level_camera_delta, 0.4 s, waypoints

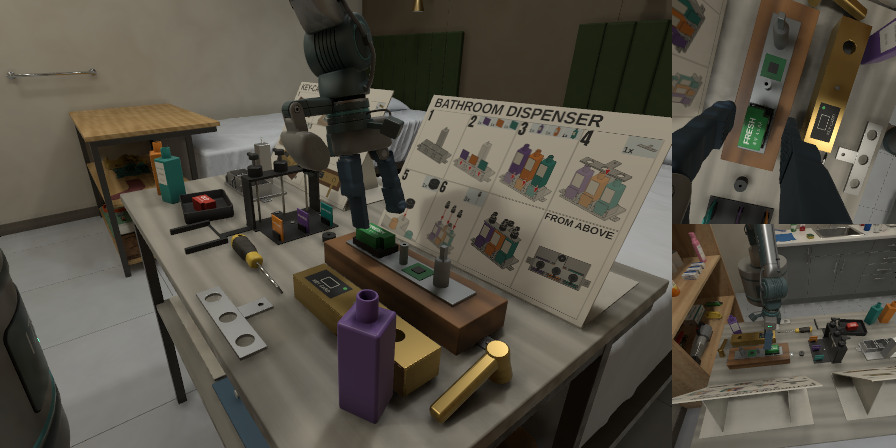R 37 240 561, 13 97 -18, -82 0 -57, 58. Camera 357, -1 40 92, 100 2 0

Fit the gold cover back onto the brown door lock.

R457544364520500516518
